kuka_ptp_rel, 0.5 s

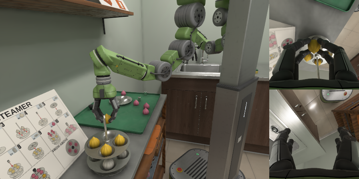R joints 24 -32 92 59 105 165 -9, 410 -342 212, 0 0 -100, 0 100 0, 126, tips 18 -74 147, 18 74 147, -18 74 147, -18 -74 147. L joints 83 17 31 68 115 147 82, 121 700 150, -8 7 -99, -68 -73 0, 16, tips 19 15 147, 18 -17 146, -18 -17 147, -18 17 146. Torso joints 761. Base. Camera -441 983 490, 74 -58 -33, -63 -78 -5

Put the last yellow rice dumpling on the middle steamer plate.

R: PTP_REL {A1 0.09, A2 0.07, A3 -0.07, A4 -0.02, A5 0.06, A6 -0.03, A7 -0.05}
L: PTP_REL {A1 3.90, A2 5.81, A3 -6.01, A4 -2.73, A5 4.29, A6 -5.42, A7 6.60}
L: GRIP(1.3)
